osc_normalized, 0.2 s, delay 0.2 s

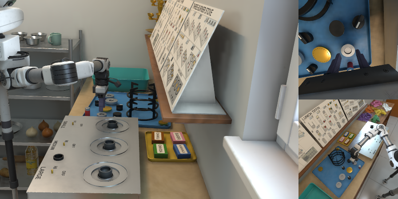R 620 117 64, 0 0 -100, -8 -100 0, 46. Base. Camera 767 -1458 667, 5 94 -33, 100 -4 5

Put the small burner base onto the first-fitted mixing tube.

[0.000, 0.000, 0.000, 0.000, 0.000, 0.000, -0.19, 0.000, 0.000, 0.000]
